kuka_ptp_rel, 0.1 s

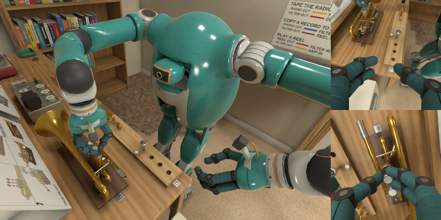R joints 96 24 -67 76 86 -96 86, 481 37 971, 0 -1 -100, 97 -26 0, 6, tips 0 -12 145, 12 8 146, -12 14 147. L joints -13 89 21 114 -43 67 -161, 333 313 1017, 12 -76 -64, -99 -17 1, 28, tips 0 21 146, 12 -21 147, -12 -26 147. Torso joints 475. Base. Camera 599 397 1397, -58 -51 -63, -69 72 6

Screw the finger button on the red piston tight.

R: PTP_REL {A1 0.61, A2 0.21, A3 0.51, A4 0.12, A5 0.50, A6 -0.73, A7 0.14}
R: GRIP(8.7)
R: SET_index({index_x 0.0, index_y 2.2, index_z -0.6})
R: SET_middle({middle_x 0.0, middle_y 1.6, middle_z -0.6})
L: PTP_REL {A1 0.04, A2 0.02, A3 -0.05, A4 -0.02, A5 0.01, A6 -0.01, A7 -0.02}
L: GRIP(27.7)
